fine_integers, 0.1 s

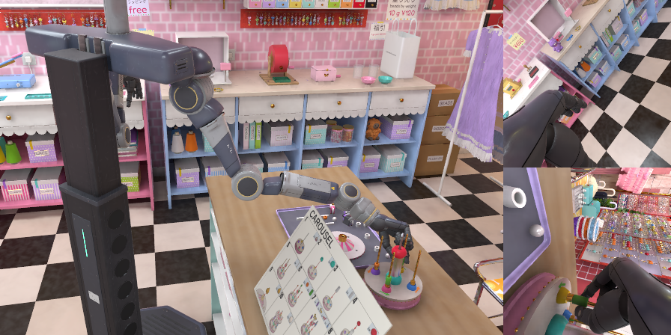R 271 -809 80, -56 -60 -57, 72 -69 2, 1, tips 16 34 124, 16 56 126, 7 44 68, -10 41 61, -21 41 55. L 410 368 289, 0 0 -100, -92 -39 1, 96, tips 15 12 123, 21 -106 124, 4 -106 125, -13 -107 122, -28 -104 102. Base. Camera -823 -962 858, 76 47 -44, 53 -85 3
27094,-80864,7983,22927,9648,-11843,90,1629,3382,12430,1619,5584,12622,670,4360,6796,-992,4133,6064,-2120,4056,5457,41024,36827,28936,26168,-17282,-24,9600,1502,1198,12309,2111,-10566,12423,401,-10620,12530,-1256,-10691,12154,-2816,-10436,10222,0,0,0

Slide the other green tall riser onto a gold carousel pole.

27088,-80856,7978,22928,9648,-11844,520,1631,3034,12426,1623,5925,12611,666,4359,6829,-1006,4103,6078,-2117,4006,5500,41025,36818,28940,26160,-17277,-27,9600,1501,1198,12309,2112,-10566,12424,401,-10620,12530,-1257,-10691,12154,-2817,-10436,10223,12,9,2
